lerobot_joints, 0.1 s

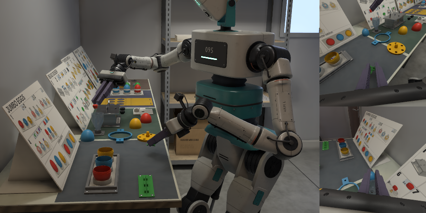R joints -9 70 8 123 -107 45 -1, 506 -300 954, 71 41 -57, 50 -87 0, 15. L joints 11 30 -31 125 -129 65 -19, 407 9 849, 33 -71 -62, -91 -42 0, 17. Torso joints 342. Base. Camera 1081 1181 1325, -50 -83 -24, -86 51 1
{"right_j1.pos": -8.6, "right_j2.pos": 69.8, "right_j3.pos": 7.5, "right_j4.pos": 123.3, "right_j5.pos": -106.5, "right_j6.pos": 44.6, "right_j7.pos": -1.4, "right_grip.pos": 12, "left_j1.pos": 10.8, "left_j2.pos": 30.0, "left_j3.pos": -31.4, "left_j4.pos": 125.1, "left_j5.pos": -129.1, "left_j6.pos": 64.7, "left_j7.pos": -19.3, "left_grip.pos": 13, "t1.pos": 341.7, "forward.pos": 0.0, "left.pos": 0.0, "turn_left.pos": 0.0}

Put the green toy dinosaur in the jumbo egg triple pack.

{"right_j1.pos": -8.6, "right_j2.pos": 69.8, "right_j3.pos": 7.5, "right_j4.pos": 123.3, "right_j5.pos": -106.5, "right_j6.pos": 44.6, "right_j7.pos": -1.4, "right_grip.pos": 12, "left_j1.pos": 13.5, "left_j2.pos": 30.9, "left_j3.pos": -29.7, "left_j4.pos": 128.7, "left_j5.pos": -127.1, "left_j6.pos": 68.9, "left_j7.pos": -15.8, "left_grip.pos": 11, "t1.pos": 341.6, "forward.pos": 0.0, "left.pos": 0.0, "turn_left.pos": 0.0}
